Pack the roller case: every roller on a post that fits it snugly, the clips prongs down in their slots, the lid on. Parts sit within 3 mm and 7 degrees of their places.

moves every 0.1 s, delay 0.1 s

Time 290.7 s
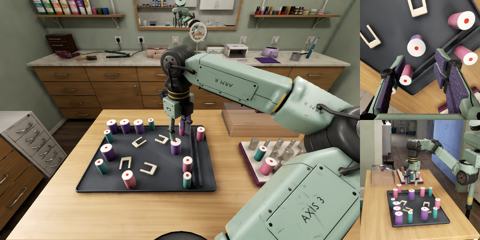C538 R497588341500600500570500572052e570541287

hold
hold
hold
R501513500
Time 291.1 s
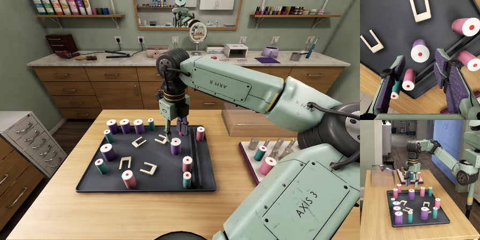C538 R495589341500600500570500572052e568542290

R501524500
R500525501
R500520500
R500514500
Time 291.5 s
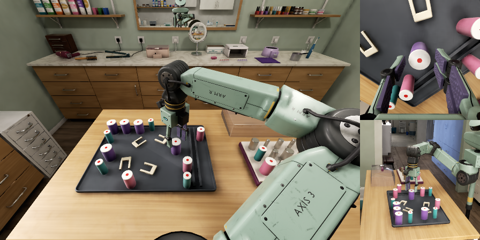C538 R495598342500600500570501572052e569545291

R501507500500499500479
R500503500
hold
R500501500
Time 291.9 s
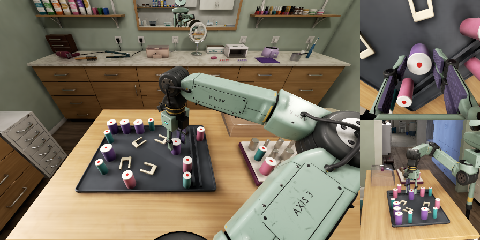C538 R495601342500600500569501572042e570547291

hold
hold
R500487500
R500471500500500500490
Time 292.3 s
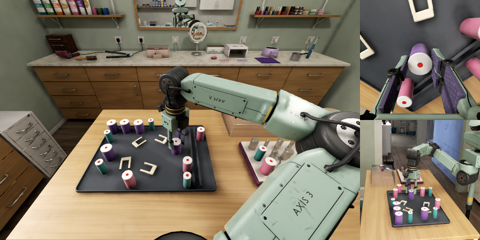C538 R495600341500600499569501572038e570547291

R502454500
R508446500
R528454500
R549472500
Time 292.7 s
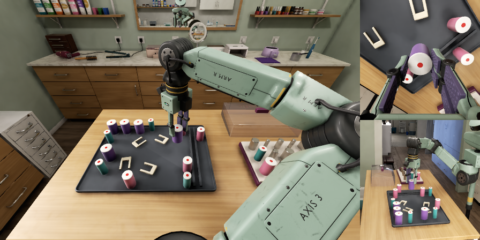C538 R498580342499600500569500572038e568540288

R561488500500501500500
R565497499
R564500499
R566501500e514506468
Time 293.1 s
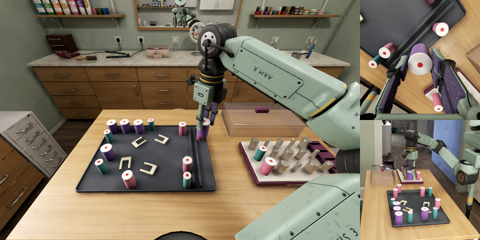C538 R524575341499600500570501572038e576543276

R566501500e509497467
R565500500
R564500500
R563502500e503497480
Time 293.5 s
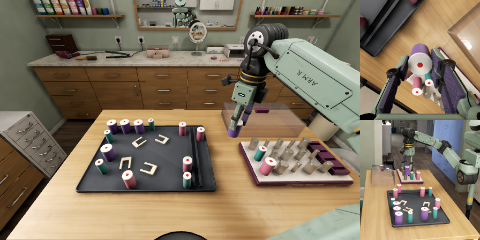C538 R551575342499600500570501572038e581545263

R552504499e500492483
R535505499
R518504500
R506502501
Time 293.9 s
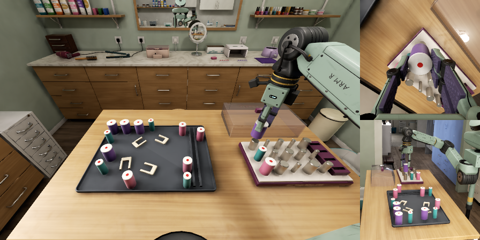C538 R571577341499600500570501572038e583545257

R501500500500500499500
hold
hold
hold
R499510500
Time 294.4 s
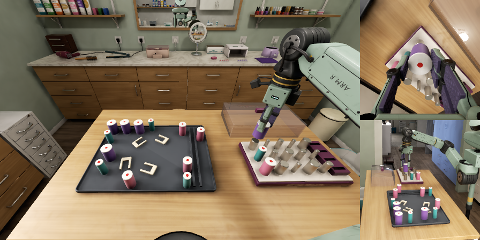C538 R572577341500600500570500572038e583546256

R499520500
R500526500
R500526500
R500528500
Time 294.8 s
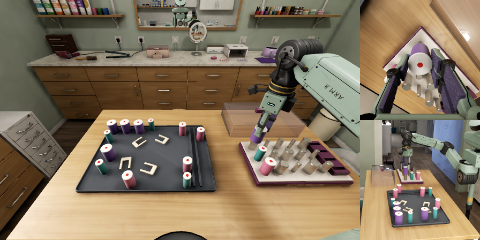C538 R571584341500600500570500572038e584549256

R500527500500500500510
R500517500
R499506500
hold
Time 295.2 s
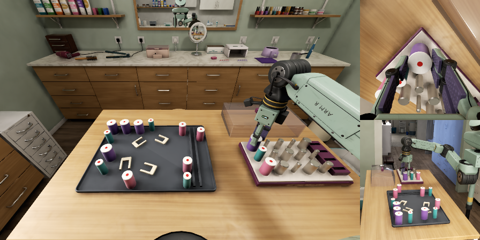C538 R571595341500600500570500572044e586554254

R500500500
hold
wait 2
R500487500
R497475501500500500504
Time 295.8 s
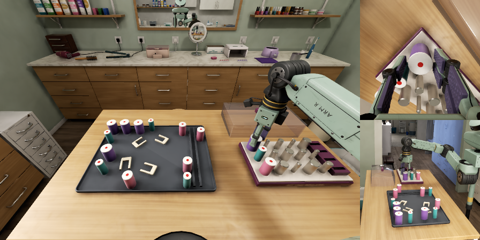C538 R571595341500600500570500572048e586554254

R480471505500499500500
R461476510500498500500
R448486513500497500500
R443496514500497500500
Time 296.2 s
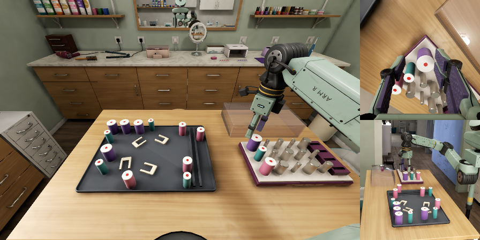C538 R563584344500600500569500573052e583548259

R441501515500496500500
R439502515500495500500
R440501515500494501500
R440501515500493501500
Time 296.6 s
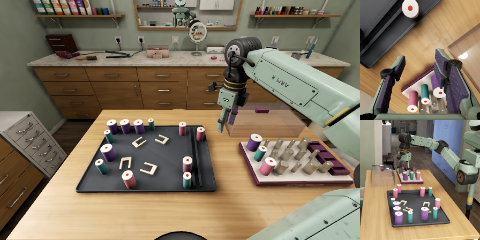C538 R537583350501600500564499577052e578544272

R440502516500493501500
R439502516500492500500
R439501515500492500500
R441501515500493501500
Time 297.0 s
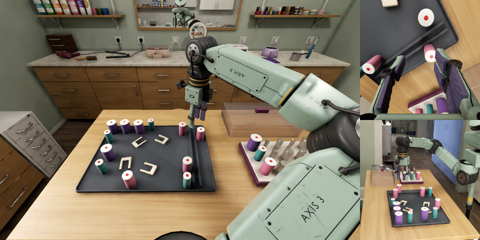C538 R511584356501600500555500583052e568541289

R439501516501493501500
R440501515501494501500e464508540
R440501515501495501500e461512540
R439502516500495500500
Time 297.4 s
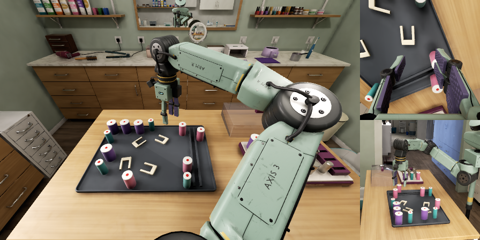C538 R485584363500600500547500588052e553540306

R439504515500496500500
R443506514501497500500
R456510511
R471512508
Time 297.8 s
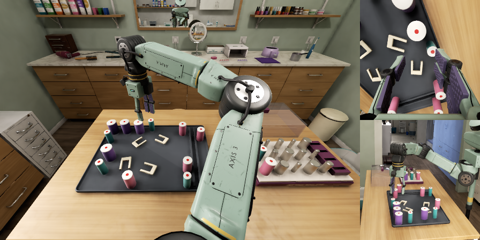C538 R460586369501600499541501591052e533542320

R487509505501500501500
R496503502
hold
hold
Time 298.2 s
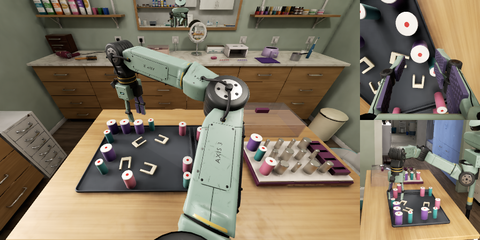C538 R452589371500600500541500591052e526544323

R501512500
R502523500
R501526500
R500521500
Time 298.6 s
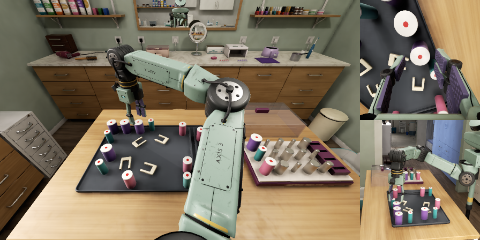C538 R452594371500600500541500591052e528546324

R500513500
R501507500500500500479
R500503500
hold
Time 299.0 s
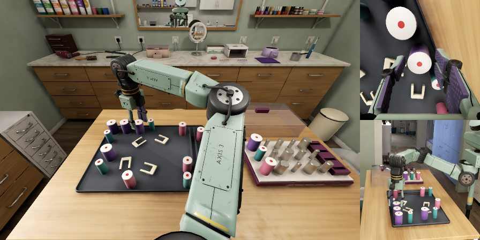C538 R452600371500600500541500591052e529549324

R500501500
hold
hold
hold
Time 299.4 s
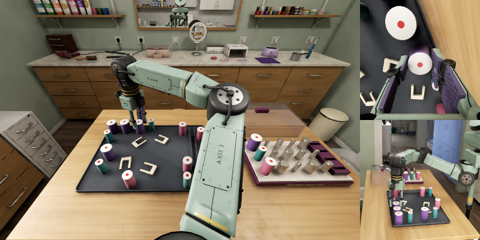C538 R452601371500600500541500591039e529549324

R500501500500500500490
hold
hold
R500487500
R500472500
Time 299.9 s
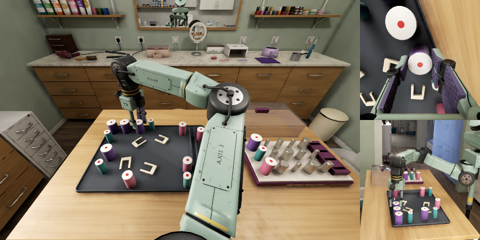C538 R452601371500600500541500591038e529549324

R501455499
R506446497
R524454490500501500500
R544471482500502500500
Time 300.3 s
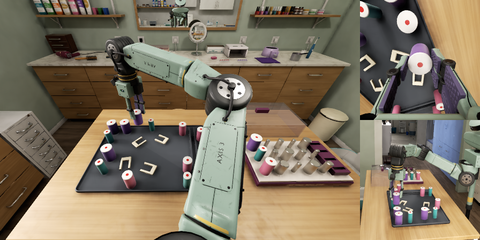C538 R453583370500600500541500591038e527541322

R557486477499503500500
R560496475499503500500
R560501475499504500500
R559501475499505499500
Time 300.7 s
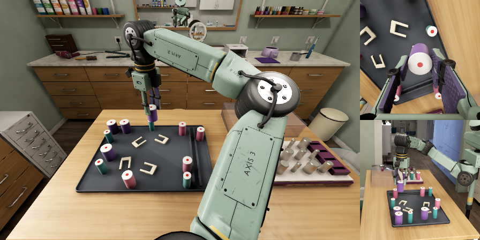C538 R471575363500600501544499590038e546538310

R559500475499505499500
R560500474499506500500
R561501474499507500500
R561501475499507499500
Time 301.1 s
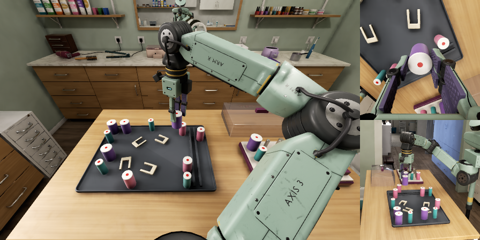C538 R499575351500600501551499586038e565540293

R559501475498507499500
R559501475499507500500
R561501474499507500500e520503448
R560500475499506500500e514498446
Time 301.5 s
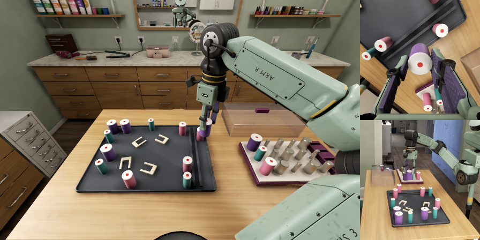C538 R525575340500600501559500580038e578545273

R560500474499506499500e512503449
R559501475500505499500e506499450
R559501475500504499500e503498453
R559499475500503500500e502503459
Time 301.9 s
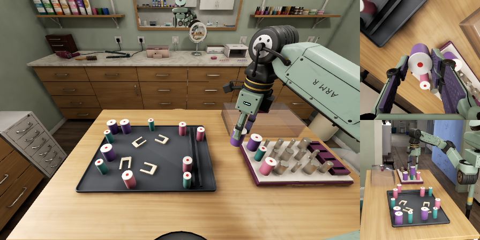C538 R551576330500600500566500575038e583545251

R560500475500503500500e497497461
R557502476e496497467
R546503480500501499500
R533505486500501499500
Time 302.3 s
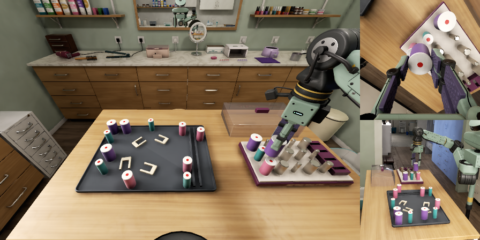C538 R576576319499600500569500572038e583545234

R516504494
R504501499
R500500500
hold
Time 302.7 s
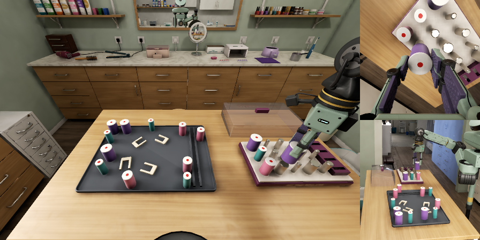C538 R584577316500600500570500572038e583547230

hold
hold
R500510500
R500520500
R500525500e500503493
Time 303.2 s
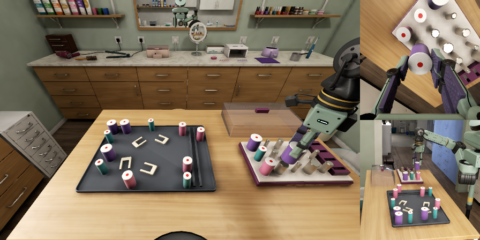C538 R584577315500600500570500572038e583548230

R500525500e497496492
R500527499500500500500e499501493
R500528500500500500510e502509495
R500518500
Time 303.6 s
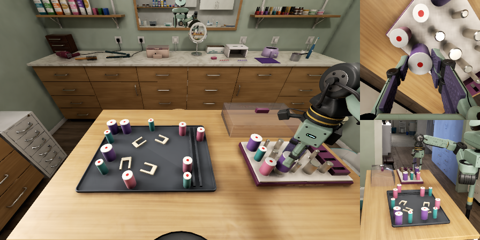C538 R585590315500600500570500572038e583549227

hold
hold
hold
hold
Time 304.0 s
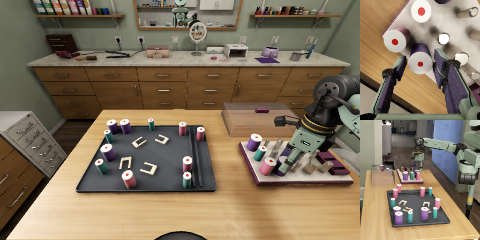C538 R584594315500600500570500572049e584551227

R500486500500500500496
R497472502
R480471515500499500500
R461479528500498500500
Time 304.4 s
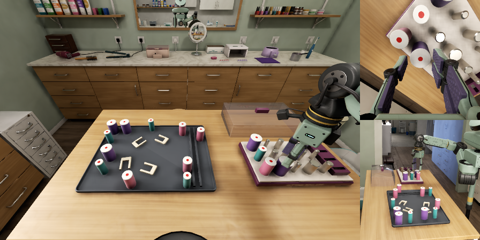C538 R583587316500600500570500572045e583548228

R450491536500497500500
R446499538500496500500e502498546
R444502539500495500500e502505552
R446503538500494501500
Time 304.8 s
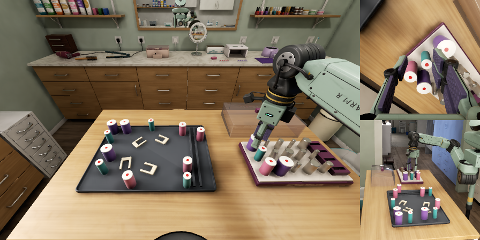C538 R561583332501600500566500575045e583543244

R446502538500494501500
R444502539501495500500
R445504538501496500500
R448506536501497500500
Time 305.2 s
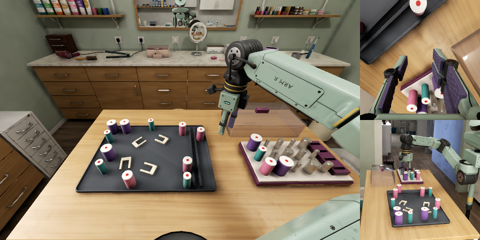C538 R537584348501600500559500580045e579542267

R459510529
R471513520501499501500
R487509510
R497503503
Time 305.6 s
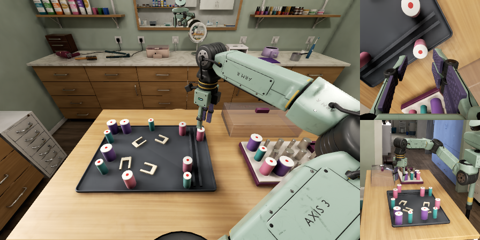C538 R521589359500600500557500582045e571541284

hold
R501500500500500500500
hold
R501502500
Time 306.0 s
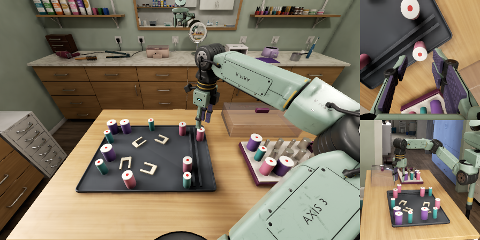C538 R521589359500600500558500582045e571541285

R500512500
R500523500
R500525500
R501520500
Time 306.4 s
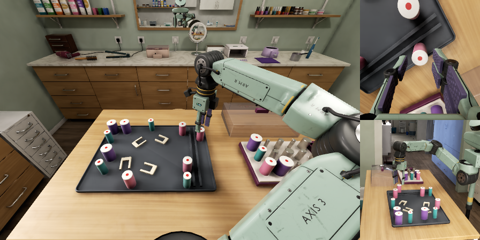C538 R521595359500600500557500582045e572543285

R500513500
R500507500500500500479
R500503500
R500502500
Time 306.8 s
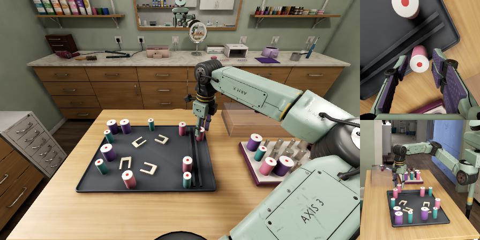C538 R522600359500600500557500582041e573546285

hold
hold
R500488500
R500474500
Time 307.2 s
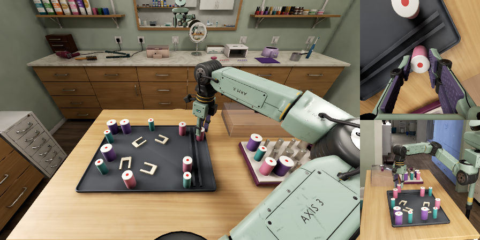C538 R522600359500600500557500582030e573546286

R501457499500500500490
R505448498500500500500
R520454490
R537469481
